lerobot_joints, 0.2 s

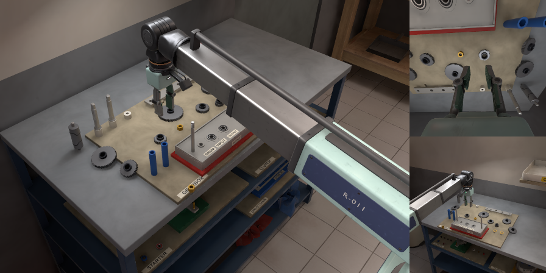R joints 4 97 163 163 0 -97 -6, 828 -59 130, 0 0 -100, -2 100 0, 32. Torso joints 614. Base. Camera 125 540 826, 50 -55 -66, -73 -68 1
{"j1.pos": 4.4, "j2.pos": 96.8, "j3.pos": 162.9, "j4.pos": 162.9, "j5.pos": 0.1, "j6.pos": -96.9, "j7.pos": -5.7, "grip.pos": 34, "t1.pos": 614.2, "forward.pos": 0.0, "left.pos": 0.0, "turn_left.pos": 0.0}

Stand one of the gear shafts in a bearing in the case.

{"j1.pos": 2.0, "j2.pos": 97.4, "j3.pos": 194.3, "j4.pos": 194.2, "j5.pos": 0.2, "j6.pos": -97.3, "j7.pos": -3.2, "grip.pos": 34, "t1.pos": 614.3, "forward.pos": -0.2, "left.pos": 0.0, "turn_left.pos": 0.0}
